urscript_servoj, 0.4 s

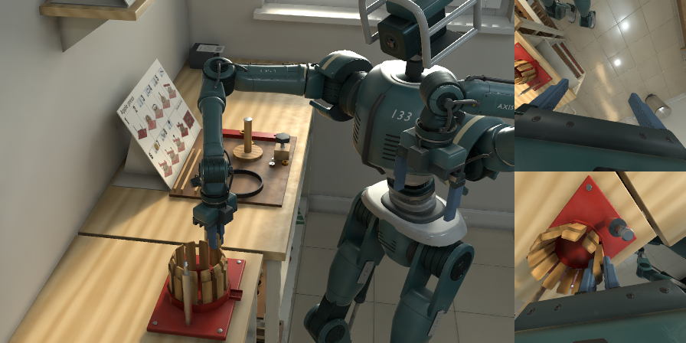R joints 96 37 -115 97 -88 69 133, 470 -175 133, 0 0 -100, -97 -26 0, 13. L joints -3 128 30 108 135 -98 33, 334 319 479, 0 0 -100, 0 100 0, 110. Torso joints 457. Base. Camera 1185 964 1158, -51 -69 -52, -81 59 1
servoj([1.6742, 0.6519, -2.0016, 1.6959, -1.5283, 1.1963, 2.3239]) # right
rq_move(225) # right
servoj([-0.0512, 2.2415, 0.5222, 1.8793, 2.3508, -1.7122, 0.5696]) # left
rq_move(0) # left
set_torso([0.457])
set_base([0.000, 0.000, 0.0000])

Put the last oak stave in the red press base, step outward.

servoj([1.6198, 0.6223, -2.0265, 1.6540, -1.5693, 1.1526, 2.3294]) # right
rq_move(255) # right
servoj([-0.0523, 2.2401, 0.5210, 1.8822, 2.3489, -1.7093, 0.5706]) # left
set_torso([0.458])
